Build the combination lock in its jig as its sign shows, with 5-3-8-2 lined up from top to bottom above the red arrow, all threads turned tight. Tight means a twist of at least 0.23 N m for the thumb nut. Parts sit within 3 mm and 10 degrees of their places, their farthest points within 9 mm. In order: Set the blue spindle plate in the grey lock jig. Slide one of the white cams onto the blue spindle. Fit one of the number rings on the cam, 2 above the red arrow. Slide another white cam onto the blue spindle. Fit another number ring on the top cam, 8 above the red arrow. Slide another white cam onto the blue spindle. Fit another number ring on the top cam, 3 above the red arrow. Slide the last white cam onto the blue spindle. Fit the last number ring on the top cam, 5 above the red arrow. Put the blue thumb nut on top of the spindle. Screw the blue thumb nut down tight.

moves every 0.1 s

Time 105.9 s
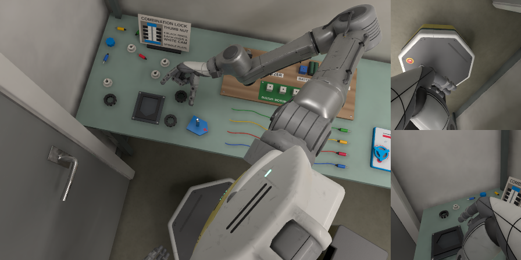C574 R487748355454569445423500564074t509490633i517612634m507547581r489543571e610681372 L470799225562499578487401509103t509510633i525388635m506387635r489387631e494736134

hold
hold
R501499499
R501498499
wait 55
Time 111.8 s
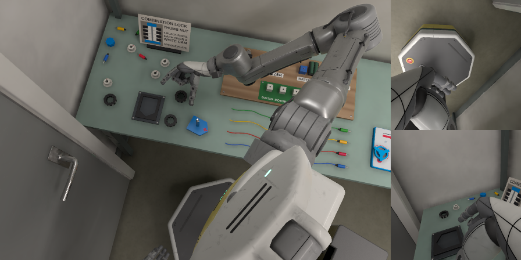C574 R488747355454569445423500564074t509490633i517612634m507547581r489543571e610681372 L470799225562499578487401509103t509510633i525388635m506387635r489387631e494736134

R512500495499500501500t501505501i500491502
R525502491t501508501i499488502
R536503487498500502500t502510500i500487501
R542503484497500502500t502510500i500489500
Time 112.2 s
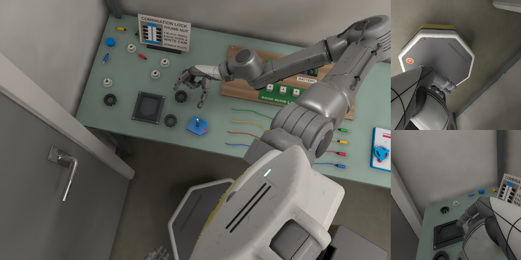C574 R499748351453567443423500564056t510500634i516598636m507547581r489543571e620681364 L470799225562499578487401509103t509510633i525388635m506387635r489387631e494736134

R543506482497500503500t502510500i500490500
R537510480497500503500t502510500i500490500
R522513480t502510500i500490500
R507513483498500501500t502510500i500490500
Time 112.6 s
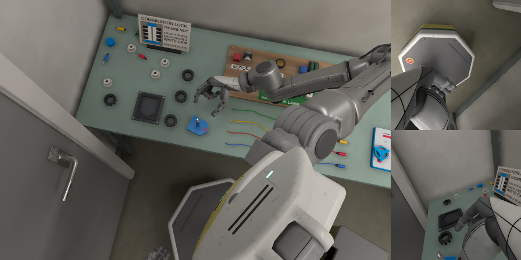C574 R511753343450564441424500565037t512513634i516585636m507547581r489543571e633685348 L471799224562499578487401509103t509510633i525388635m506387635r489387631e494736134

R500508490t502510500i500489500
Rt502509500i500494500
Rt501508500i500494499
Rt501507500
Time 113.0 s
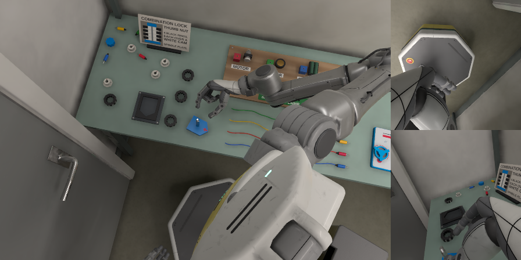C574 R511754342450563441424500564022t514524634i517576635m507547580r489543571e634687346 L471799225562499578487401509103t509510633i525388635m506387635r489387631e494736134

Rt500506499i501488498m500500499r500500499
Rt500499500i500500501m500501500r500501500
Rt500500501i499501501m500501500r500500501
R499500499500500501500t500503500i500499500m500500499r500500499
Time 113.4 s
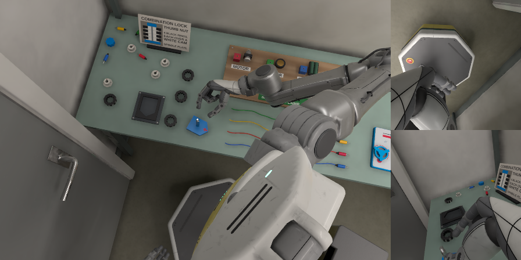C574 R511754342450563441424500564019t514526634i516573636m507548580r489544572e634687346 L471799225562499578487401509103t509510633i525388635m506387635r489387631e494736134

R496504495t500501500i499498500m500499500r500499500
R492509491t501503500i500495500
R490512488t501504500i500496500m500500501r500500501
R489512488i501494500
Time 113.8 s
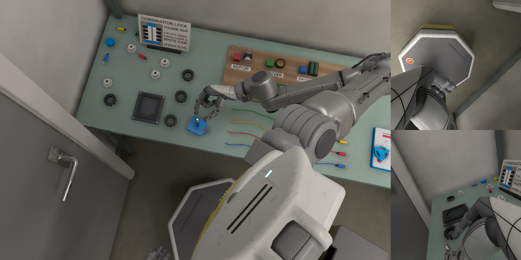C574 R508758338450563441424500565011t515530634i517568635m507547580r489543572e632693346 L471799225562499578487401509103t509510633i525388635m506387635r489387631e494736134

R491509490t501504500i501495500
R495506493t500504500i500495500
Ri500495500
R500500499t500504500i500495500
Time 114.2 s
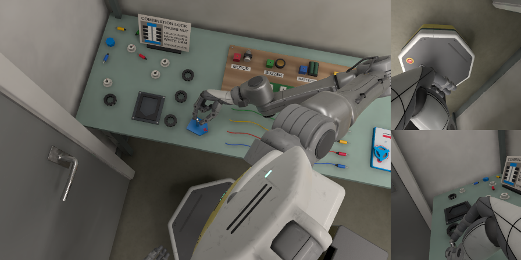C574 R506761336450563441424500564003t516535634i517562636m507547580r489543572e630697345 L471799225562499578487401509103t509510633i525388635m506387635r489387631e494736134

Rt501504500i501495500
Rt501504500i501494499
Rt501504500
Rt500503499r500500499
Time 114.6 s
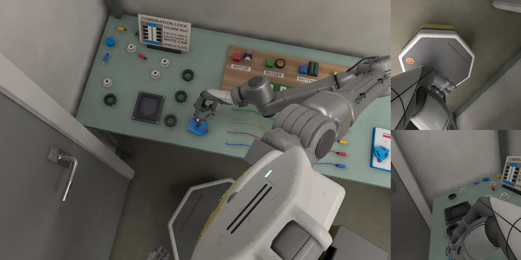C574 R506761336450563441424500564000t516537635i518558636m507547580r489543572e630697345 L471799225562499578487401509103t509510633i525388635m506387635r489387631e494736134

Rt500507497i501492497m500500498r500501497
Rt501512496i502487495m500500496r500500497
Rt501512496r500500497
Rt501512496m500500497r500500497
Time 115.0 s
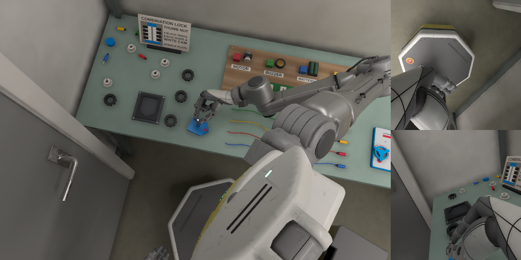C574 R506761336450563441424500564000t517538634i518557635m507547577r489544568e630697345 L471799225562499578487401509103t509510633i525388635m506387635r489387631e494736134

Rt501512496m500500497r500500497
Rt501512496m500500497r500500497
Rt501512496m500500497r500501497
Rt501512496m500500497r500501497
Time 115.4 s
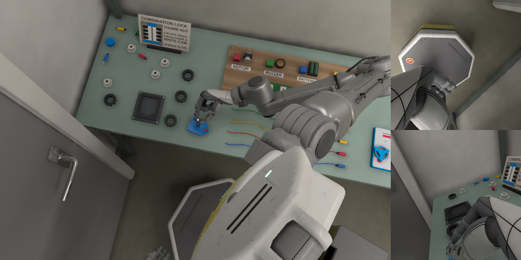C574 R506761336450563441424500564000t517539634i518557635m507547573r489544564e630697345 L471799225562499578487401509103t509510633i525388635m506387635r489387631e494736134

R499498499500502500500t501512496m500500497r500501497
R498489500500507500500t501512496m500500497r500501497
R495481501500514500500t501512496m500501497e507500490
R486482504500522500500t501512496r500501499e501514487
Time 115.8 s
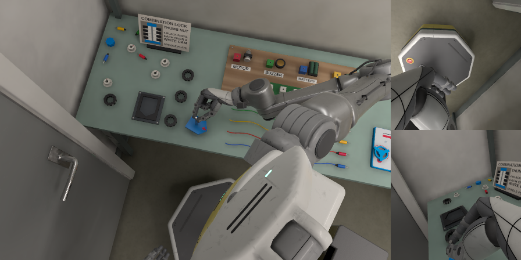C574 R504756337442563449434500575000t517539634i518557635m507548569r489546561e632697343 L471799225562499578487401509103t509510633i525388635m506387635r489387631e494736134

R475489508500527500500t501512496m500501498r500501499e491535483
R467495511500529500500t501512496e478554480
R463499513500530500500t501512496e465565476
R462501513500531500500t501512496e452571470
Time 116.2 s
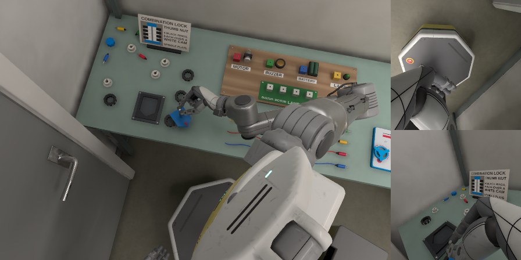C574 R489754343425562477471500596000t517539634i518557635m507549568r489546560e623717335 L471799225562499578487401509103t509510633i525388635m506387635r489387631e494736134

R462501512501531500500t501512496e441571465
R461501512500530499500t501512496e429567462
R460501512500530499500t501512496e420559461
R460503511500530499500t501512496e416547462
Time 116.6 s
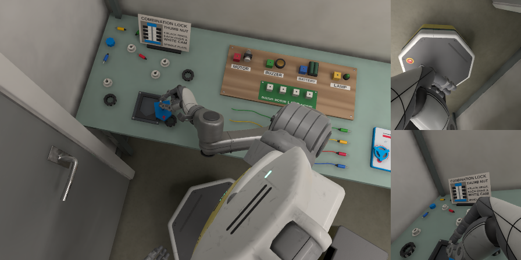C574 R473754350423563512515500599000t517539634i518557635m507549568r489546560e596744319 L470799224562499578487401509103t509510633i525388635m506387635r489387631e494736134

R463502510500528500500t501512496e419534467
R473501507500520500500t501512496
R485501504500511500500t501512496
R493500502500506500500t501512496
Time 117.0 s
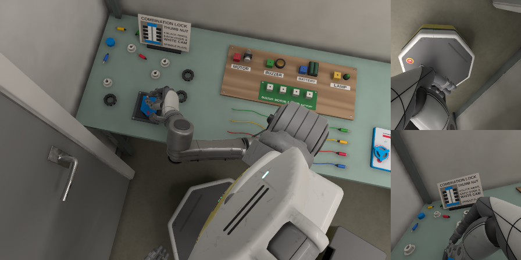C574 R463755353428563531540500592000t517539634i518557635m507549568r489546560e571754309 L470799224562498578487401509103t509510633i525388635m506387635r489387631e494736134

R496499501500504500500t500512496
R497499501500503500500t500512496
R497500501t500512496
R499500500500501500500t500512496
